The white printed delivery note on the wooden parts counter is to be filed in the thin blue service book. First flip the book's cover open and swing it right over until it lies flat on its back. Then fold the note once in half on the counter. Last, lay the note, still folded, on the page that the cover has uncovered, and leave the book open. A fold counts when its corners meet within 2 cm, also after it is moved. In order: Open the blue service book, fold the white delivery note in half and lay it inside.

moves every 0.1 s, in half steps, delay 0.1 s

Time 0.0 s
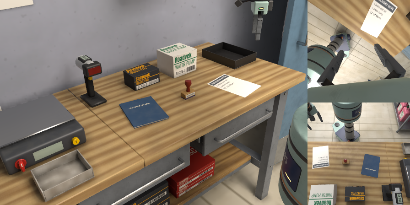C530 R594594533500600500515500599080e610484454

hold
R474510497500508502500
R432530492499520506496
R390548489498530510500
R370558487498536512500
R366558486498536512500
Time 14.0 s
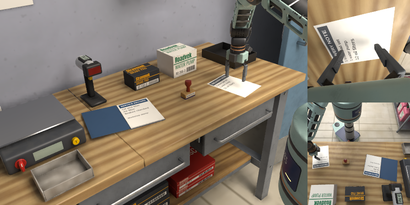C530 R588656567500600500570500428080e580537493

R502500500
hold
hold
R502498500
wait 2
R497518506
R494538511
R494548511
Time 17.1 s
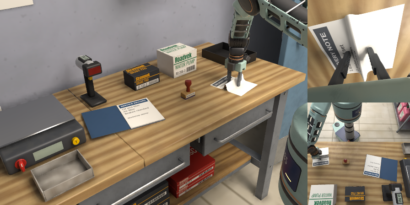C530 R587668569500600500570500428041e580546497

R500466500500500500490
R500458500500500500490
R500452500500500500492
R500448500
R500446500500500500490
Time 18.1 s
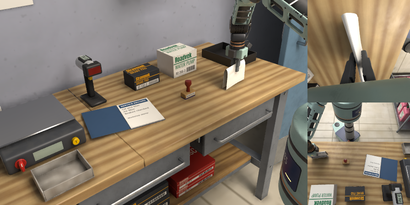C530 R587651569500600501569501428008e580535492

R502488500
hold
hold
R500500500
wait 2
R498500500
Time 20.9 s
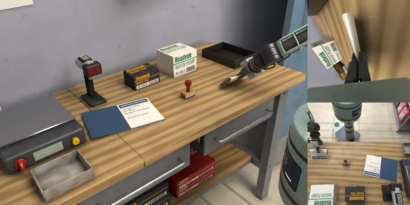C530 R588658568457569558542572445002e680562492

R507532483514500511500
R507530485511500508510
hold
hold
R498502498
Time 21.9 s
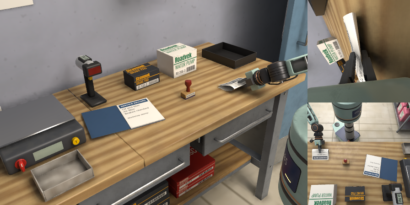C530 R590664565451557566534582455018e692585483

R524472468
R532468457498500500503
R532458455
R530460459499492494503
R517470471497474481500
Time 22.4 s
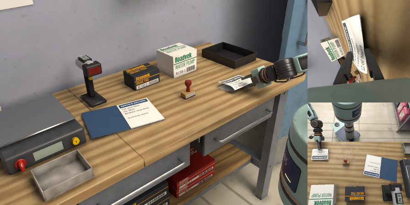C530 R595658558451557566534582454029e697579478

R503482482496454467500
R495488491493442458500
R495488495494438456505
R497486495492438454500
R499488496492440454500
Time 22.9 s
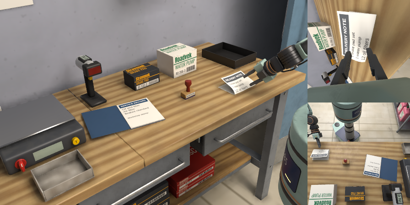C530 R596654554448570549563570466037e685549484

R501490496492440454500
R503494496494438454505
R505498497494438454500
R507504497494438454503
R507508497492440454500
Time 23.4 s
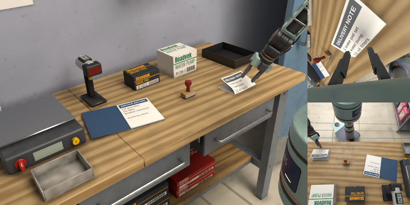C530 R596653553457587523590544499042e652524491

R509510497492438454503
R508512499492438454500
R508514499494438454503
R510514502494438454500
R510512502495446459500
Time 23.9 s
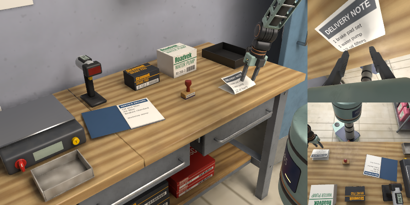C530 R598655553482598505591515539051e625521494

R508506503497464471500
hold
hold
R500502498
hold
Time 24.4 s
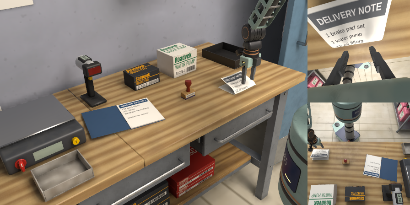C530 R599656553500600500580500560051e613523495

hold
hold
R491508503500502500528
R485518505
R482528507
R488534508500502500500
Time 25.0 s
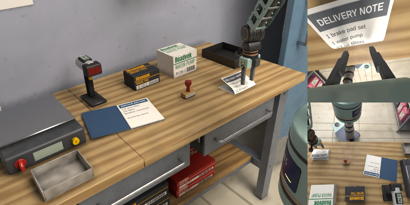C530 R598658553500600500580500560051e612524496

R493532505
R498530502
R498524502
R500520500
hold
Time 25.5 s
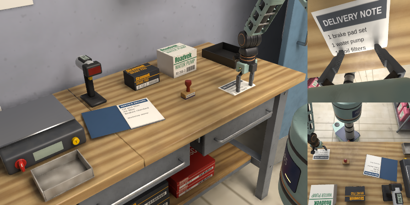C530 R596664555501600500581500559079e610529498

R500508500500504500500
R500506500500520500500
R500504500500542500500
R502504498500568500500
R503504494500586500500
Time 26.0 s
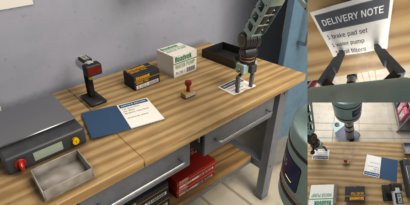C530 R596665555500600500586500551079e610530499

R505504493500598500500
R506504491500604500500
R508504487500608500500
R513504484500608500500
R516504478500606500500
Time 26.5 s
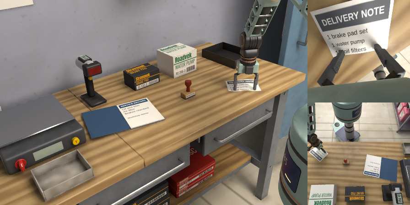C530 R597665554500600500600500495079e602529497

R521504473500600500500
R524502468500590500500
R527502464500576500500
R524502466500550500500
R521502471
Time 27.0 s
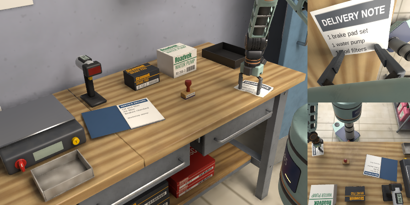C530 R600665549500600500572500431079e596527494

R514502480
hold
hold
hold
R503484496500500500490
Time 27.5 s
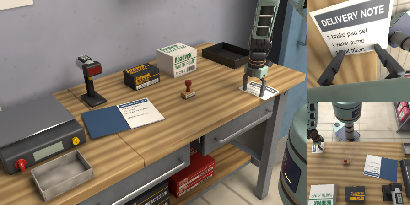C530 R603665545500600500560500420079e596525493

R505468495502500502490
R514464488512500510490
R526470480523500520500
R535482476532500526500e648446490
R534486478530500524500
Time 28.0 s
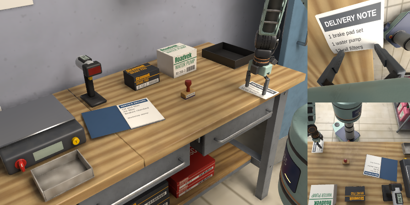C530 R605660543496600506560507420079e603519491

R530490479527500519500
R526492480523500518500
R526492480523500518482
R526490482523500518472
R526490482525500519500e698544462
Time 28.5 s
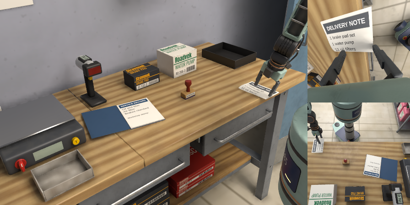C530 R611659539481595525557531424069e638515489

R526490482527500521500e694558451
R528492481530500524500e689570442
R528494481532500526496e683588433
R523504484541500532500e693630421
R518514489548500537497e696676405
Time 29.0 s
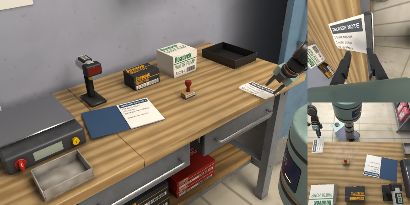C530 R617657535468585543551553433037e677526479

R509526495555500542500e681718394
R502532500557502545500e648738388
R498534500555500542500e612740384
R498534500552500540500e576726381
R499528496541500530500e544678402
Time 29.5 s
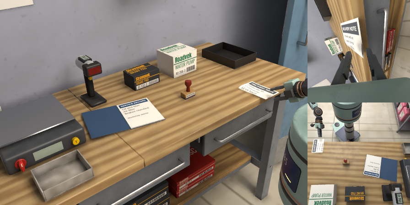C530 R619662534448548571528588462034e711567459

R499518496525500517497
hold
hold
hold
hold
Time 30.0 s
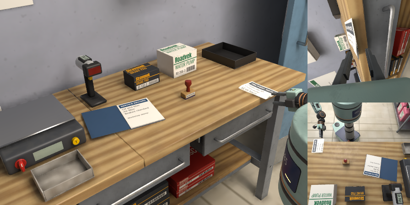C530 R619665533444531576519595475031e716590446

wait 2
R487500516500500502500
R476500532
R466500545
R466500545
R476500530
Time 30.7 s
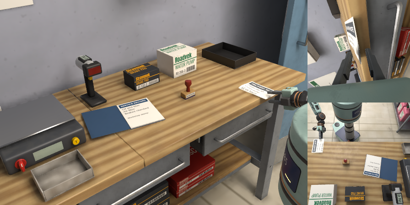C530 R615665538443531576518595475031e714590451

R487498516
hold
R500498500500500500468
hold
hold
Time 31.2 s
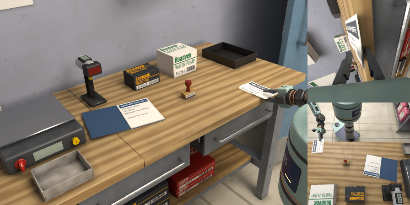C530 R613665541443531576518595475031e712590456

hold
hold
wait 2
R500498502
R497496504
R497488504
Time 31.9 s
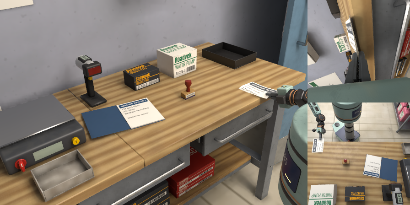C530 R613665542443531576518595475001e712590456

R500478502
R500466500
R500460500
R500468500
R500482500
